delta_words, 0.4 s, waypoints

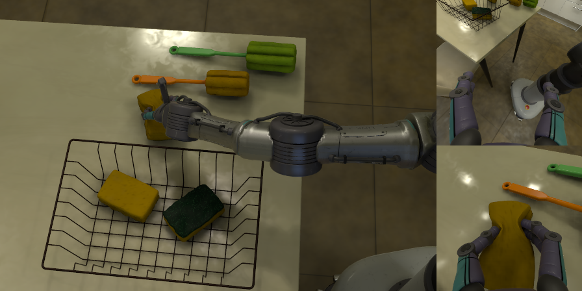R -138 1129 629, -37 73 58, 88 8 46, 27, tips 0 -18 95, 8 19 96, -8 21 96. L 293 1005 84, -34 61 71, 89 -4 46, 83, tips 0 50 96, 8 -49 97, -8 -49 97. Camera 1176, -1 90 43, 100 1 0

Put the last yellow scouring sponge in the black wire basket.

R left 2 up 61 near 13 ccw 10 close 12t500503499i500494500m500491499 L right 1 up 1 near 1 tipaway 0
